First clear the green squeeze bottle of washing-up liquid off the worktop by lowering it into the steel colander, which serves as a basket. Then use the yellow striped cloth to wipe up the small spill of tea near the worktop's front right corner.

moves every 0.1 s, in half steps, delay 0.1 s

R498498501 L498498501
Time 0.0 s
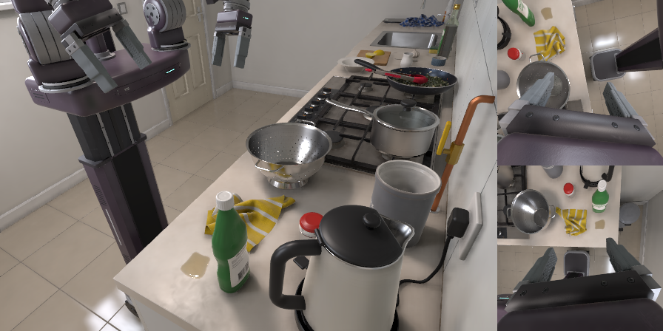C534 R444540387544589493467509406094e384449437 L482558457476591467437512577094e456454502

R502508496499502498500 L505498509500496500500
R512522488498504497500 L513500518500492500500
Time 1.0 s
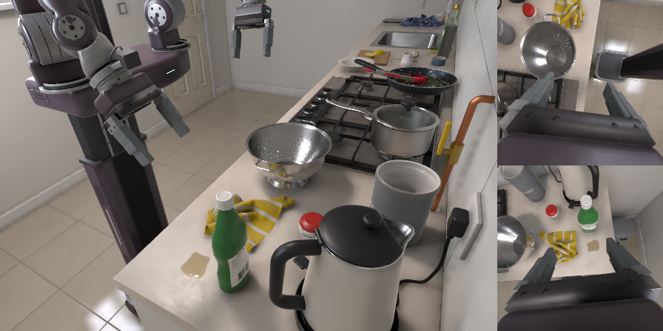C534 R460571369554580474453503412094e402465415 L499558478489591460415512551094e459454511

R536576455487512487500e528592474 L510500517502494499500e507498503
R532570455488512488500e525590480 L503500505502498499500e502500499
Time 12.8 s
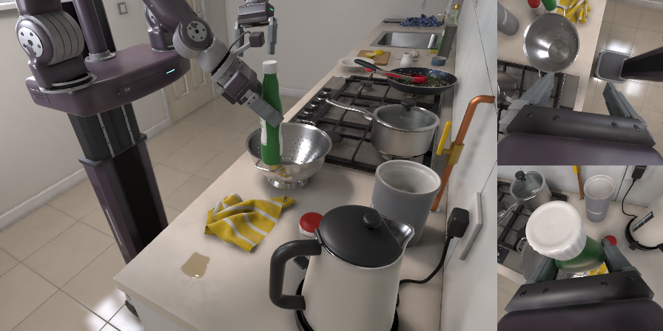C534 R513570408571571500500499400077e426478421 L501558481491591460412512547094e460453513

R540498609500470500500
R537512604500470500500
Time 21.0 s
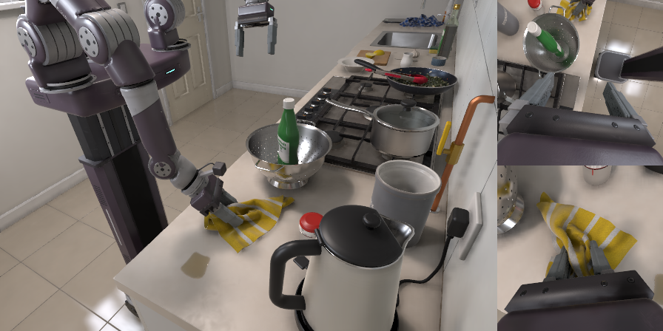C534 R486635393567574496495500400035e431525405 L501558481491591460412512547094e460454513

R497502502501500502490
R497502499501500502490
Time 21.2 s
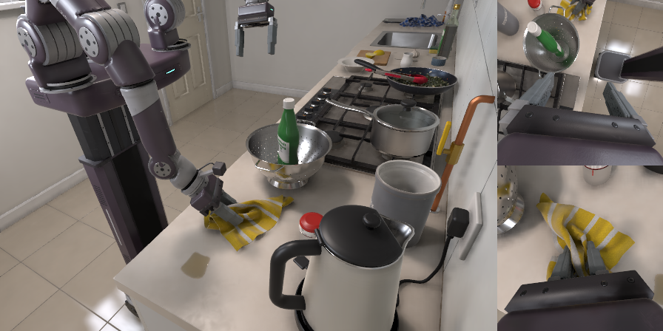C534 R486635393568574496495500400026e431525405 L501558481491591460412512547094e460454513

R497502499500500500490
R497502502500502500491
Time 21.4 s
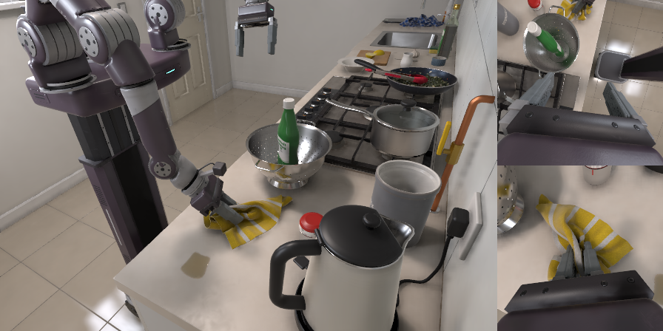C534 R486635393567574496495500400016e431525405 L501558481491591460412512547094e460454513

R497502502500502500492
R498502501501500502494
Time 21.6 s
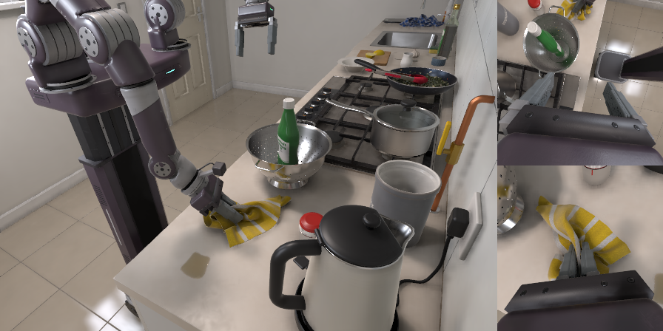C534 R486635393567574496494500400010e431525405 L501558481491591460412512547094e460454513

R498502501501500502495
hold
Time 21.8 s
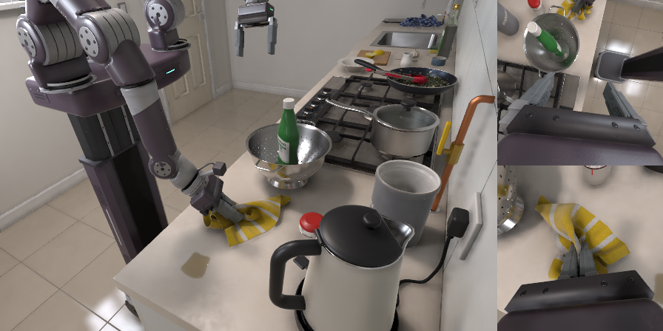C534 R486635393567574496494500400008e431525405 L501558481491591460412512547094e460454513

hold
hold
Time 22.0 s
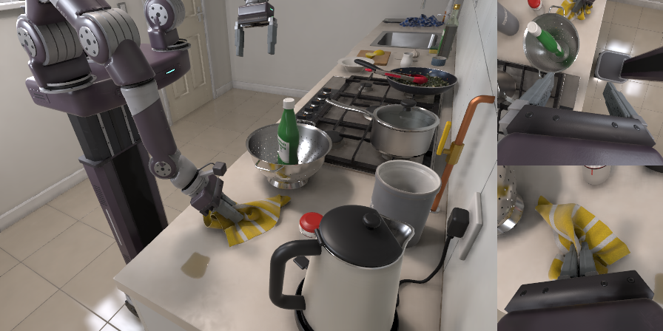C534 R486635393567574496494500400008e431525405 L501558481491591460412512547094e460454513

R493486492500502500500
R485472483500506500500
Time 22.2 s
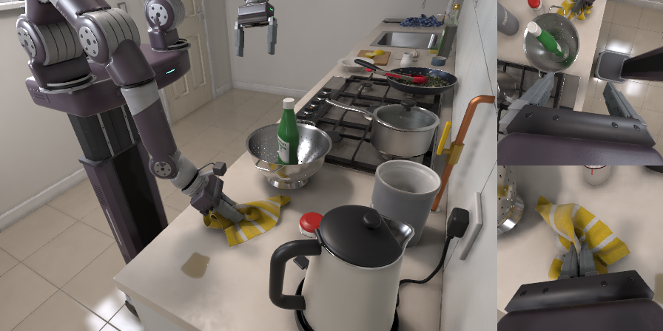C534 R486634393567574496494500400008e431525405 L501558481491591460412512547094e460454513

R474456464500510500500
R464448447500514500500
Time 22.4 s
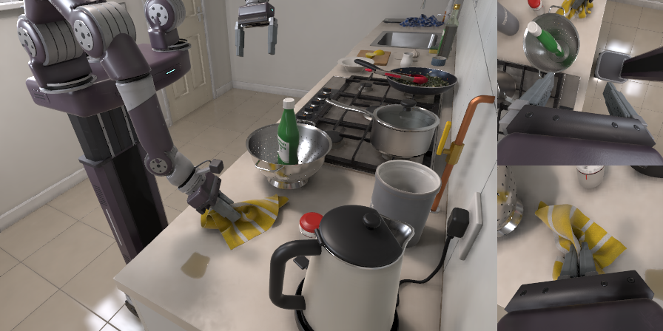C534 R484631390567574494491500400008e430522405 L501558481491591460412512547094e460454513

R457456432500518500500
R451472422500518500500
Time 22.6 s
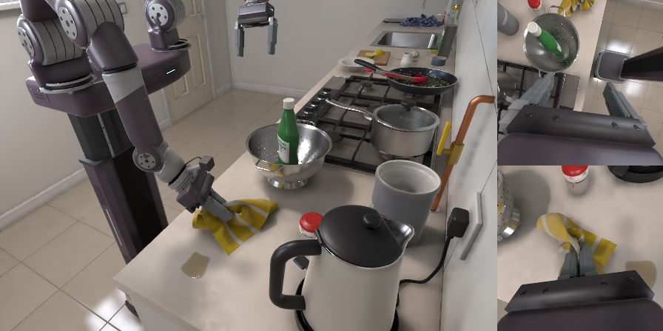C534 R480625384566574490485500401008e426517402 L501558481491591460412512547094e460454513

R448486417500518500500
R447496415500516500500
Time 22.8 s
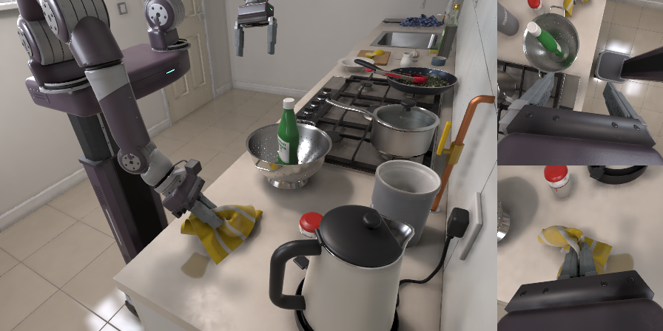C534 R475623375566574486479500402008e423514399 L501558481491591460412512547094e460454513

R449504419500516500500
R449510423500516500500
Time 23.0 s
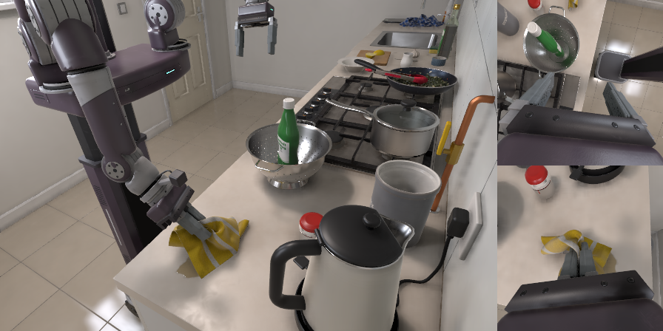C534 R469623366565574483473501404008e419514394 L501558481491591460412512547094e460454513

R454522432497512499500
R462536444497510499500
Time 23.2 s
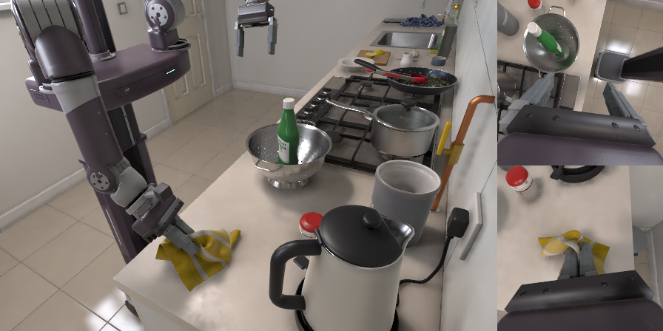C534 R464624357564574479468501405008e415515389 L501558481491591460412512547094e460454513

R472542461
R480540475498504501500
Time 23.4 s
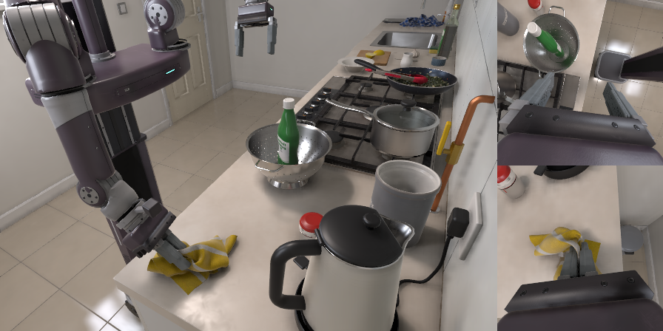C534 R460629352564573477466501406008e413520385 L501558481491591460412512547094e460453513

R487530487
R494518494
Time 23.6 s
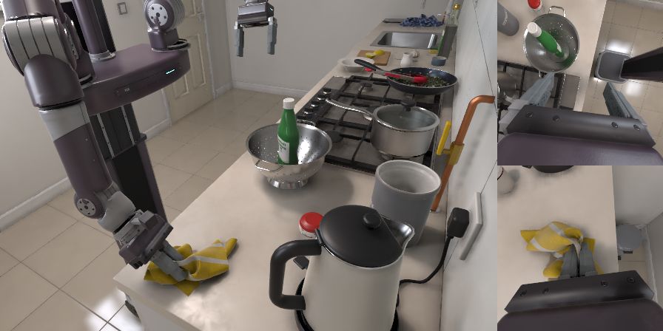C534 R459633349564574477465501406008e411524383 L501558481491591460412512547094e460453513

hold
hold
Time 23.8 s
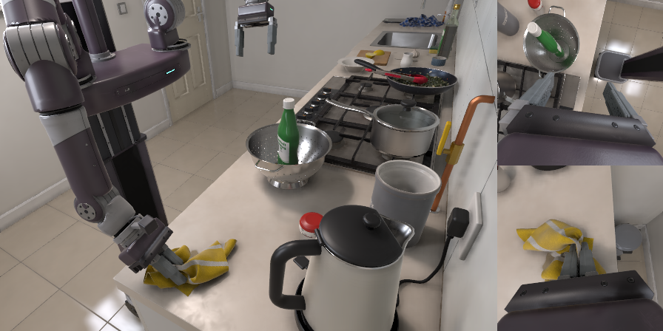C534 R459634349564573476465500406008e411526382 L501558481491591460412512547094e460453513

R497504499
hold
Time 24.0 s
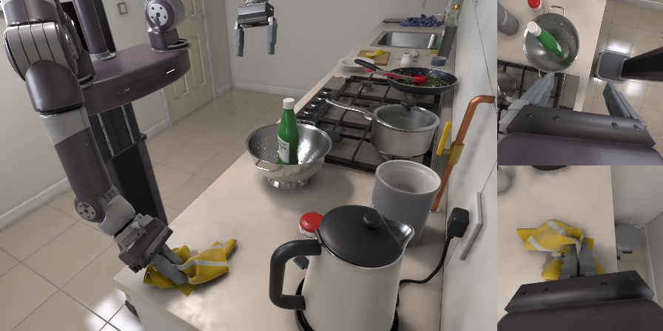C534 R459634349564573476465500406008e411527382 L501558481491591460412512547094e460454513

R498504501
R507502503
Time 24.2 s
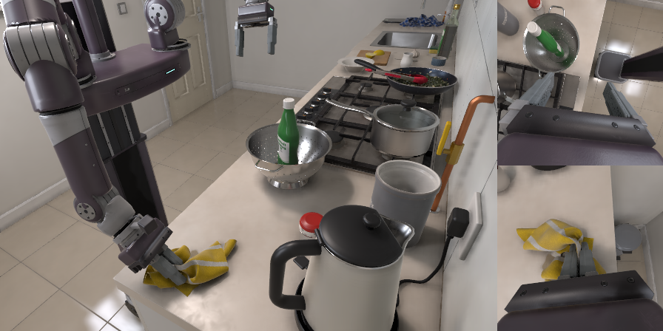C534 R459634349564573476465500406008e411527382 L501558481491591460412512547094e460454513

R517502506501500502500
R534502514501500502500
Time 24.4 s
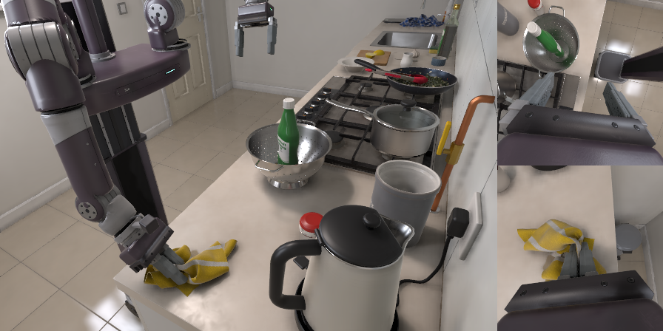C534 R459634349563574476464500407008e411526382 L501558481491591460412512547094e460454513

R546502526501502502500
R547502539
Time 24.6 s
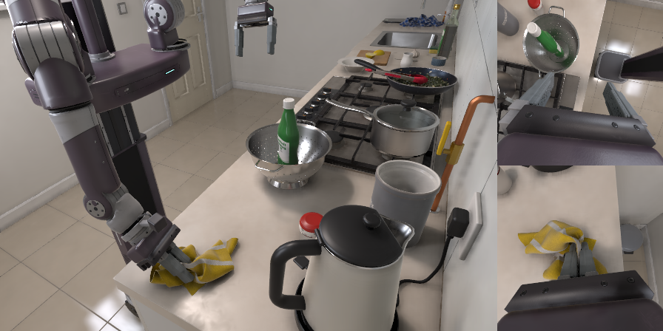C534 R464634351563574476464500407008e414526384 L501558481491591460412512547094e460454513

R540502551
R529502557
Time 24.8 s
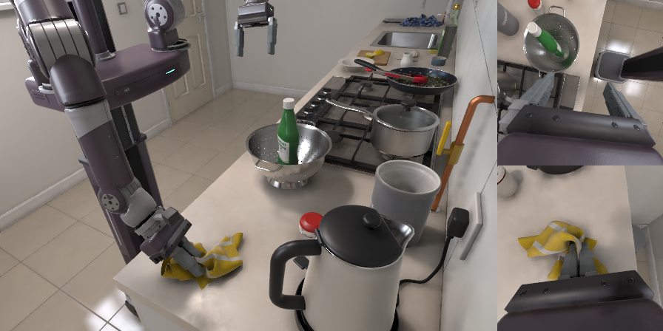C534 R469634355562574475463500407008e418526387 L501558481491591460412512547094e460454512

R519502559
R500502558
